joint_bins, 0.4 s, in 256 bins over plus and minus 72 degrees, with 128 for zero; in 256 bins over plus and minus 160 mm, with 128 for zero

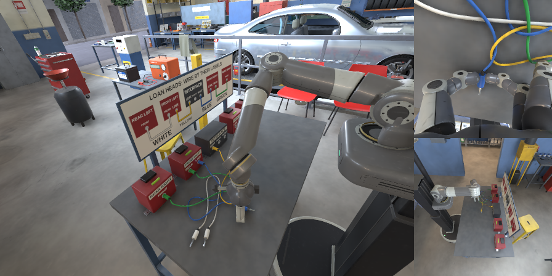R joints 15 79 65 115 -112 81 144, 433 256 4, -1 -10 -99, 34 -94 9, 9, tips 0 -19 156, 30 114 166, 0 13 159, -30 104 172. Torso joints 867. Base. Camera 286 685 679, 44 -69 -58, -87 -49 -8

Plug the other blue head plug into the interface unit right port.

128 127 129 129 128 128 128 0 128 128 128 128 128 128 128 128 128 128 125 130 128 128 128 128
